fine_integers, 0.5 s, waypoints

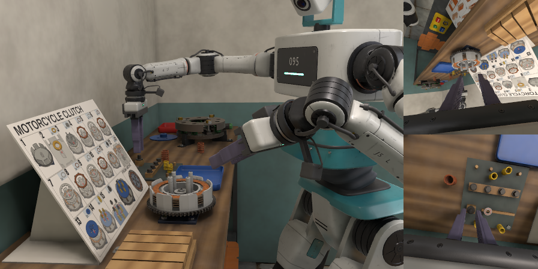R 519 -403 888, 0 0 -100, 38 93 0, 26. L 415 216 997, 33 -80 -50, 92 38 0, 40. Base. Camera 657 900 1196, -27 -94 -20, -96 28 -2
51900,-40260,88801,-6037,-30817,23,2600,41517,21562,99750,12091,18059,-6995,4026,0,0,0

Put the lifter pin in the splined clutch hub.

51909,-40261,86334,-6041,-30823,21,2600,41517,21559,99744,12090,18060,-6998,4026,-17,3,-2
